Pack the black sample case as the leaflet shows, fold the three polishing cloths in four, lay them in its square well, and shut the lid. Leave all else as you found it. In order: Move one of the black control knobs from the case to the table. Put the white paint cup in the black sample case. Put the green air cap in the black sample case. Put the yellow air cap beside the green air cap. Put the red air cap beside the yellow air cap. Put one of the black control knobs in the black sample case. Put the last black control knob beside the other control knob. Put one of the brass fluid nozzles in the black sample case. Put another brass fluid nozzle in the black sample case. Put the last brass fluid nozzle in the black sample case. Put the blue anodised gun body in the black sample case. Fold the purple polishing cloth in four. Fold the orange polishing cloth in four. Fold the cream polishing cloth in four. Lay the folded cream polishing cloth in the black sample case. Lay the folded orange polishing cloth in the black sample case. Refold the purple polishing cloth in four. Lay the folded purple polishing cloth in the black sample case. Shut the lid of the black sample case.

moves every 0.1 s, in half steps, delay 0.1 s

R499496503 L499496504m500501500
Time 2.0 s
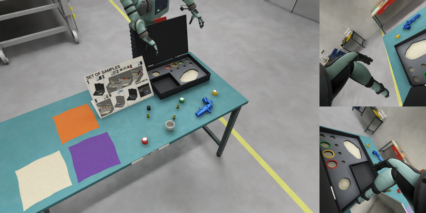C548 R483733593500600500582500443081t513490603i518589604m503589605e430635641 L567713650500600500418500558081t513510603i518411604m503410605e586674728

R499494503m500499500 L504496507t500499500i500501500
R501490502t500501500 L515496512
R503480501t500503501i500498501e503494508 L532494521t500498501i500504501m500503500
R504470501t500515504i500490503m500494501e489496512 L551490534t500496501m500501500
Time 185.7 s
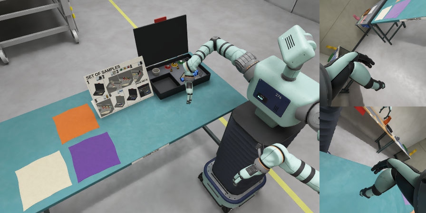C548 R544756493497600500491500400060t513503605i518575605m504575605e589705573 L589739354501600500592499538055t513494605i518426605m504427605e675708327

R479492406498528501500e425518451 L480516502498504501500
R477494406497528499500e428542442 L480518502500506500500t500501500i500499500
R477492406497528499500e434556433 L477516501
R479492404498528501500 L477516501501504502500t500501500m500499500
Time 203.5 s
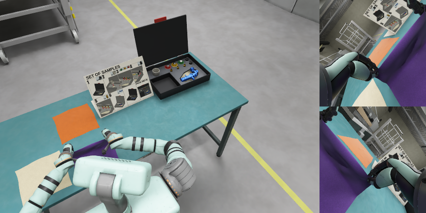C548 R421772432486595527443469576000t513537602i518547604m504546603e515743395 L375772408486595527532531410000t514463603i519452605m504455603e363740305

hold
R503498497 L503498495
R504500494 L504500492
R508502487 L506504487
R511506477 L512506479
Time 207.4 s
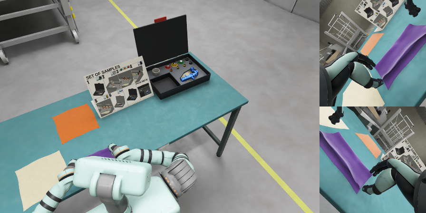C548 R434775408493599513441485580040t512513604i518566605m504566605e523753385 L388775384493599513534515407040t513487604i518434605m504434605e364747291

R500472500 L502472499494500496500
R499478498497500499500 L501478497
R501486497497500499500 L501486497497500499500
R501492497 L500492500
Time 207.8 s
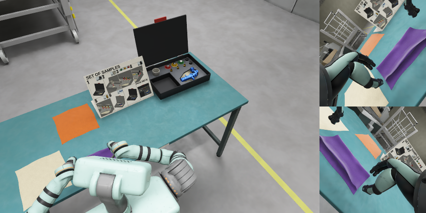C548 R434770408495599509441490580040t512513604i518566605m504566605e521752386 L388770384495599509533510406040t513487604i518434605m504434605e362744294

hold
hold
hold
R499500504i500499500 L499500503i500501500m500501500
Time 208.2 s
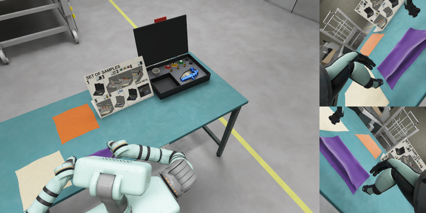C548 R434769408495600509441490580040t512513604i518566605m504566605e520752386 L388769384496600508534509406040t513487604i518434605m504434605e362744295

R496504512497500499500t500502500i500497500m500498500 L497504509498500501500t500498500i500503500m500502500
R488510521t501506500 L493508523497500499500t500495500
R485514530497500499500t500503500m500498500 L488514533497500499500t500498500i500501500m500502500
R482516533495500497500t500503500i500497500 L485516537496500499500t500498500i500501500
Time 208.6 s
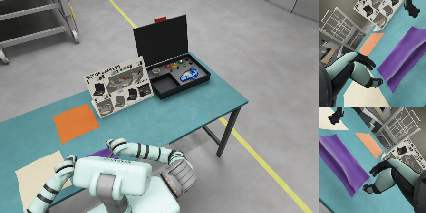C548 R432771411496600507441492580034t513516605i518563605m504564605e519751387 L386771388496600507534508406035t513484604i518437605m504436605e362743297

R482516533t501508498i500493499m500496499 L487516536495500497500t501493499i500505499m500503499
R482516533497500499500t500502500i500497500m500496500 L487516536t500497500i500504500m500504500
R483514533496500499500t500504500i500497500m500498500 L487516536497500499500t500496500m500502500
R483514533496500499500t499499500m500499500 L487514536497500499500t499501501i500500501
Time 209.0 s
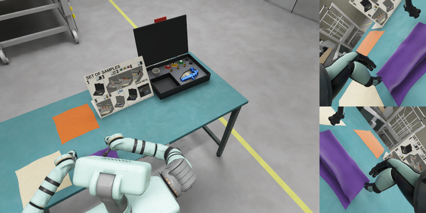C548 R427776419498600503441496580026t513521604i518559605m504560605e515749390 L383776397498600503534504406027t513480604i518440605m504440605e364742303

R483516533497500499500t500501500 L488516533497500499500t500501500
R484522528497500499500t500506499i500495499m500497500e481486513 L489522529497500499500t500495499i500504499m500503499
R488528521t500499500i500499500m500499500e484490508 L490526522t500498500i500503500m500502500
R494532513t500505499i500495499m500498500e489498499 L494532513t500497500i500503500m500501500
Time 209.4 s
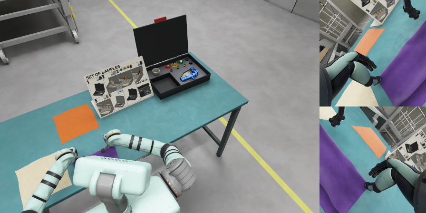C548 R424780426500600500441499581023t513523604i518556605m504559605e511746392 L380780404499600501534501406026t513479604i518441605m504440605e366740310

R497536505t500498501i500502501e494504496 L497536505t501491498i500506499m500502500
R500528500t500503500i500498500 L500528500t500499500i500501500m500500501
R501516497500500500500t500497501i500503501 L499514498t500503500i500498500m500501500
Ri500502500m500499500 L499504498t499505501m500501500
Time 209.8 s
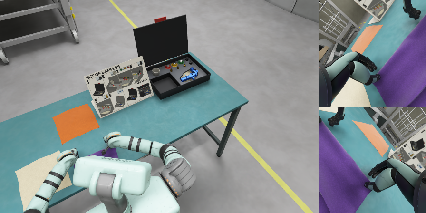C548 R423788428500600500441499581019t513524604i518554605m504557605e510746392 L379788406499600501534501406017t513474603i518446605m504442605e369741311

hold
Rt500499500
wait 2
R501498497 L501500497
R501500497 L501502497
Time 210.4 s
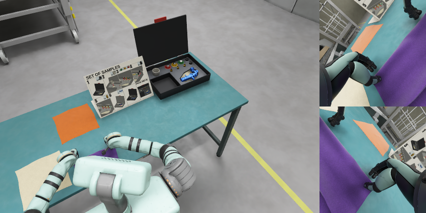C548 R423789428500600500441500581022t513522604i518557605m504557605e510746392 L379789406499600501534501406022t513478604i518443605m504443605e369742311

hold
R500498500 L500500500
R500498500 L500502500
R501500497t500502500i500498500m500498500 L501502497t500498500i500502500m500502500
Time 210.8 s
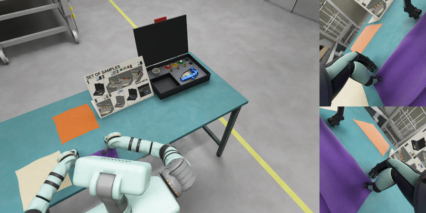C548 R423789428500600500441500581022t513522604i518557605m504557605e510747391 L379790406499600501534501406022t513478604i518443605m504443605e369742311

Rt500505499i500497499m500499500 L501502497t500497500i500501500m500501500
Rt500502500i500498500m500499500 L501502497t501491498i500505499m500502499
R499498498t500505499i500497499m500499500 L501502497t500499500i500501500m499500500
R499500498t500500501i500500501 Lt500495499i500503500m500502500
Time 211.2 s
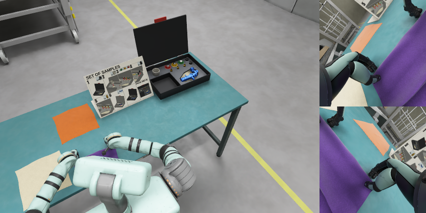C548 R423790428500600500441500581017t513525604i518554605m504555605e510747391 L379791406499600501534501406015t513473603i518446605m504445604e369742311

Rt500502500i500499500 L500502500t500502501i500500501m500501501
R502500499t501508498i500495499m500497499 Lt500499500i500501500
Rt500501500i500499500m499500500 Lt501492498i500506498m500503499
R500500500i500499501m500499501 Lt500501501i500502500m500501500
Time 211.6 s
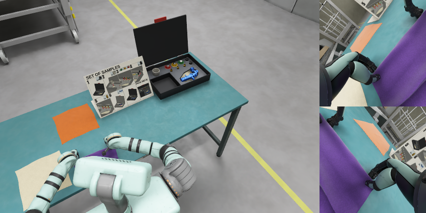C548 R423790428500600500441500581010t513530603i518551605m504553604e509747391 L379791406499600501534501406013t513472603i518447605m503446605e370742311

Rt500499500i500501500 L501500497t500496499i500504499m500502499
Rt501509497i500494498m500497499 Lt501491497i500508498m500504499
R501500497t500499501i500499500m500498500 Lt501487495i499511496m500506498
Rt499498501i500499501m500497500 L501500497
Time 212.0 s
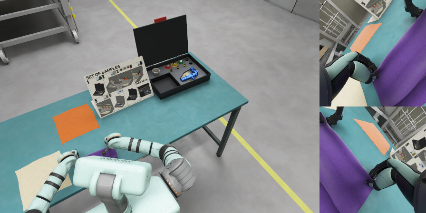C548 R422790428500600500441500581008t513531603i518550605m504553605e509747391 L379791406499600501534501406005t513467602i518451604m503448604e370742311

R501500497t499499501i500501500m500499500 Lt501490496m500504498
Rt500508498i500494498m500496499 L501500497i500508497m500504499
Rt501514495i499490496m500494498
Rt501511495m500495498 L500500500t501490496
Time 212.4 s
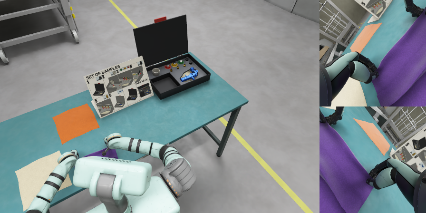C548 R422791427500600500441500581003t513533603i518548604m504550605e509747391 L379791406499600501534501406000t513465602i517453604m503451604e370742311

Rt501507497i500494498m500497499 L500502500
Rt501508497i500493498
R502502499t501512495i500491497m500495498 L501500497t501489496i499509497m501504499
Rt501513495
Ri499491496
R502500499 Lt501488495i500510496m500505498
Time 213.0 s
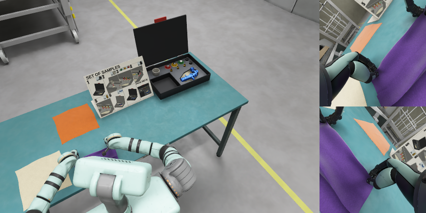C548 R422791428500600500441500581000t513535603i517547604m503548605e509747391 L379791406499600501534501406000t513465602i517453604m504452605e370742311

Rt502514494i499490496
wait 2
R502496499t502514494 L501496497
R502486499 L501488497
R502472499 L500472500499498498500
R501458497 L502458499
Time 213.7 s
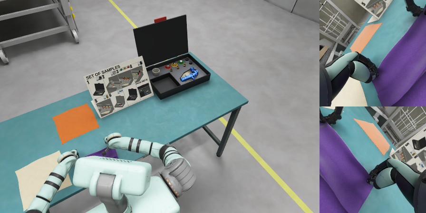C548 R423790428500600500441500581000t513535603i517547604m503548605e509747391 L379790406499600501534501406000t514465602i518453604m504453604e369742311

R504454499502500499500m501494498 L504454501
R507456502503500501500 L507454502503500501500
R508456506503500501500 L508454504
R511456507503500501500 L510456505503500501500
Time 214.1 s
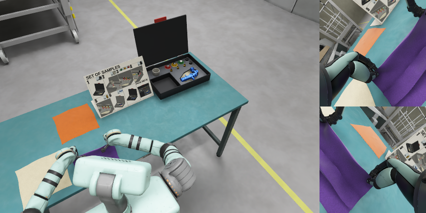C548 R423782428500600501441499581000t513535603i517546604m504548605e510745393 L380782406500600501535501406000t513465602i518454604m504453604e368740312

R511456507504500501500 L511458507503500501500
R510456505504500501500 L511456507503500501500
R510456505503500501500 L510456505503500503500
R511458507503500501500 L513456506
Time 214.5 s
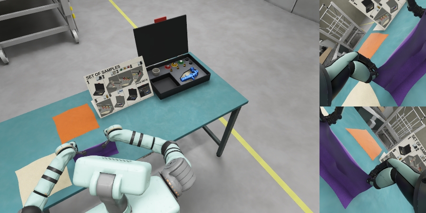C548 R425773430499600504441496581000t513535603i517546604m504548605e512743395 L381773408499600503535503406000t513465602i518454604m504453604e367738314

R516460510503500501500 L516460510503500501500
R521462512503500501500 L521462512
R523462513503500501500 L523462513503500501500
R523464513503500501500 L523464513503500501500
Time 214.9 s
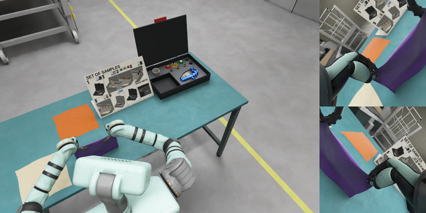C548 R428763433497600506441494580000t513535603i517546604m504548605e514741397 L385763411497600505535506406000t513465602i518454604m504453604e368735318

R523464511503500501500e517482513 L523464511504500501500
R521466512503500501500 L523466511
R515474508 L515474508503500501500
R510482505 L509484503
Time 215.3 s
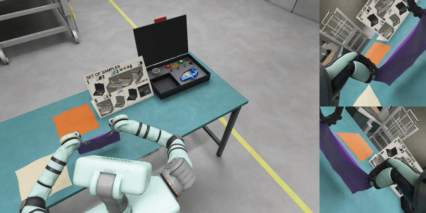C548 R433756436496600508441491580000t513535603i517546604m504548605e519737400 L390756414497600508534508406000t513465602i518454604m504453604e371733322

L504490501
hold
hold
hold
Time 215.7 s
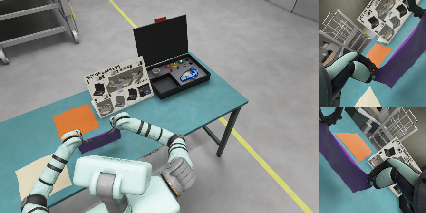C548 R435754437496600508441491580000t513535603i517546604m504548605e519737400 L391754415496600508534509407000t513465602i518454604m504453604e371732324

hold
hold
R501496496
hold
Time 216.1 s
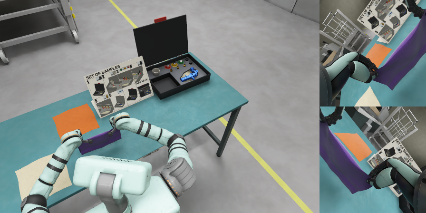C548 R435754437496600508441491580000t513535603i517546604m504548605e519737400 L391754415496600508534509407000t513465602i518454604m504453604e371732324

hold
hold
hold
hold
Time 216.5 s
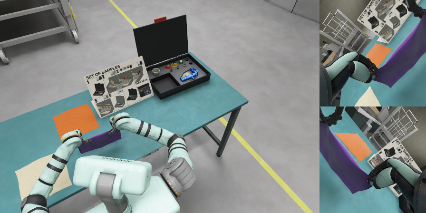C548 R435754437496600508441491580000t513535603i517546604m504548605e519737400 L391754415496600508534509407000t513465602i518454604m504453604e371732324

hold
hold
hold
hold
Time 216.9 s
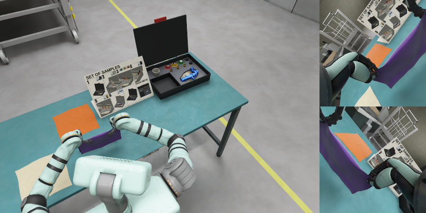C548 R435754437496600508441491580000t513535603i517546604m504548605e519737400 L391754415496600508534509407000t513465602i518454604m504453604e371732324

hold
hold
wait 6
R503500495 L504500492498500501500e496496501
R504508492497498499500 L506506487497498499500
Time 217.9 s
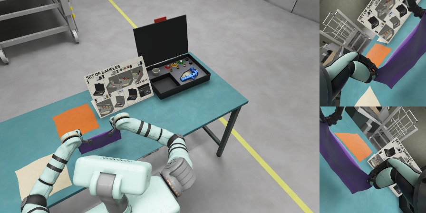C548 R435754437496600508441491580000t513535603i517546604m504548605e519737400 L391754415496600508534509407000t513465602i518454604m504453604e371732324

R508518487494496496500 L510514480495496497500
R509526482492494494500 L515520474492496496500
R504528488492494494500 L515522474490494495500
R500526500492496496500 L510522480491494497500
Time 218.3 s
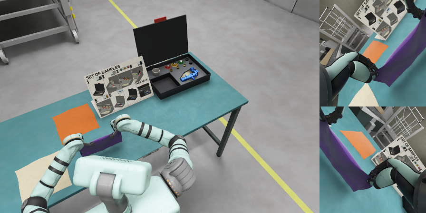C548 R436759434499600503438497578000t513535603i517546604m504548605e521738399 L394758411498600503537504407000t513465602i518454604m504453604e372734322

R492524513 L501524497
R486522521 L490524514
R483520525 L484522522
R484520527 L484522527
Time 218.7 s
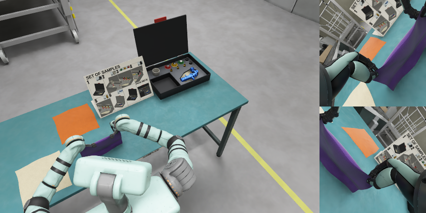C548 R435764437500600500437500578000t513535603i517546604m504548605e519738399 L394763411499600500539500408000t513465602i518454604m504453604e373736322

R485522524 L484522527
R485522524 L484522527
R487522523 L483524525
R487524523 L483524525
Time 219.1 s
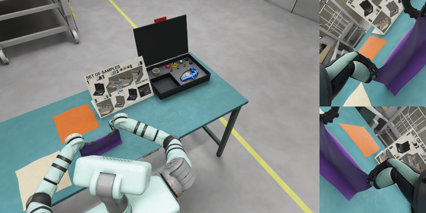C548 R430771444500600500437500578000t513535603i517546604m504548605e514738399 L389770418499600499539500408000t513465602i518454604m504453604e375734325

R485522524 L483524525
R485522524 L483524525
R484524522 L485524526
R485522524 L485524526
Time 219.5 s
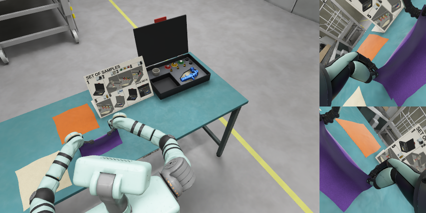C548 R427776449500600500437500578000t513535603i517546604m504548605e509737399 L386776423499600499539500408000t513465602i518454604m504453604e378732329

R485522524 L483524525
R485522524 L483524525502500499500
R486526521 L487528523
R487524519 L488526521
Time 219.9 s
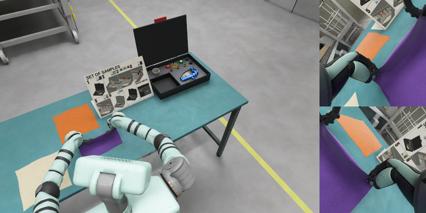C548 R423783456500600500437500578000t513535603i517546604m504548605e503736399 L382783431500600500539500408000t513465602i518454604m504453604e383729335

R491518511 L490518514
R496508506 L496510506
R498502501 L499502498
hold
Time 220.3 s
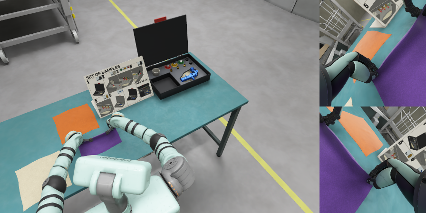C548 R421787459500600500437500578000t513535603i517546604m504548605e497734399 L380788434500600500539500408000t513465602i518454604m504453604e390726340

hold
hold
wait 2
L500494494
hold
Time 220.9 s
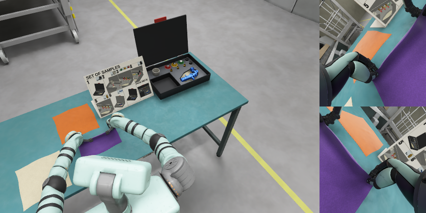C548 R421788459500600500437500578000t513535603i517546604m504548605e497734399 L380788434500600500539500408000t513465602i518454604m504453604e390726340

hold
hold
R500496500t502513495i500491497m500495498 L499496498t502490496i499509497m500503498
R499494503t501505498i501497499m500498499 L498494501t501497499i499503499m500500499
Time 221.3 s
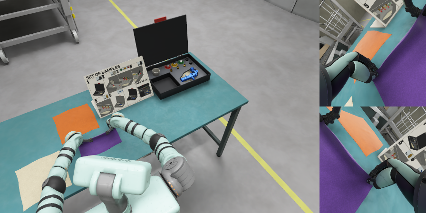C548 R421788459500600500437500578000t513535603i517546604m504548605e497734399 L380788434500600500539500408000t513465602i518454604m504453604e389726339

R499492503t500491501i501507501m499507500 L498492501t500509502i500493501m500493501
R498486501t500493501i500504500m499503500 L500486500i500494501m500496501
R497476499t499487502i500510501m500508501 L501476497t500514502i500489501m500491501
R499468496t500495501i500504500m500502500 L500468494t500505501i500496500m500498500
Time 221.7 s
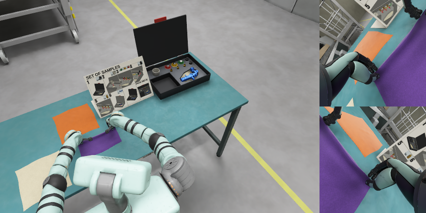C548 R421786460500600500437500578010t513529604i518551605m503552605e496733399 L379786435500600500539500408011t512472604i518448605m504448605e390724341

R501466491t500492500i500507500m500507500 L501464489t500507501i500493500m500494500
R504464486500498500500t500498500i500501500m500502500 L501464485t500506500i500495500m500495500
R505468477500486500500t500494500i500506500m500506500 L499466473
R506474468500474500500t500498500i500502500m500502500 L498470463t500501500i500499500m500499500e458512470
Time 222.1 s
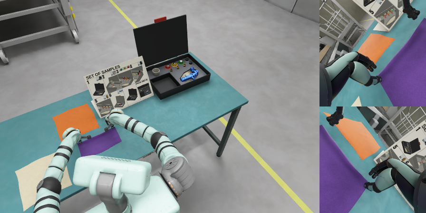C548 R421779458500600501435500576023t513522604i518557605m503557605e499733400 L379779433499600500539500408027t512480605i518441605m504441605e385725338

R508478460500468500500t500496500i500504500m500504500 L498472456t500501500i500499500m500499500
R507478458498466501500t500498500i500502500m500502500 L498472450t500501500i500499500m500499500
R509480457498466501500t500497500i500503500m500502500 L498474448
R508480455500466500500m500502500 L498474450m500499500
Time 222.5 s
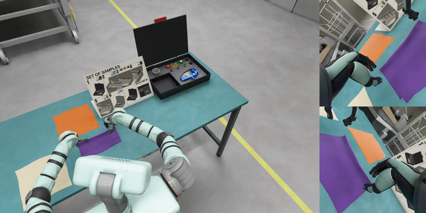C548 R423775450500600501419500558031t513518604i518561605m503561605e506734401 L379773423499600501539501408030t512482604i518439605m504439605e375730329

R508482455500466500500t500498500 L498476450
R509482457498466501500t500498500i500501500m500502500 L498476450i500499500m500499500
R507480458498466501500i500501500m500501500 L497474453
R506484456498466501500i500501500m500501500 L498476454
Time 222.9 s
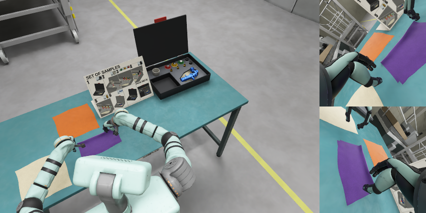C548 R424771441500600501407499536035t512516604i518563605m503563605e512734402 L378768413499600501539501408031t512482604i518439605m503439605e368733320

R508488453498468501500 L499480454
R507490451498468501500t500499500i500501500 L500482456
R507492451499466498500 L499484458
R507494451499466498500m500501500 L499486460
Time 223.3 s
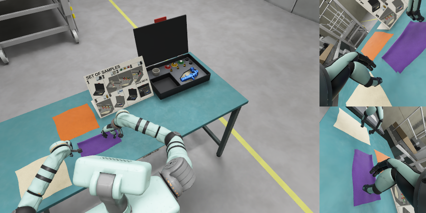C548 R426769431499600501401499511036t512515604i518564605m503564605e516734402 L378764403499600501539501408031t512482604i518438605m503438605e364735313

R508494449498468501500 L501486460
R508494449498468501500t500499500i500501500 L499484460
R507494451498468501500 L499484460
R507494451498468501500 L499484458
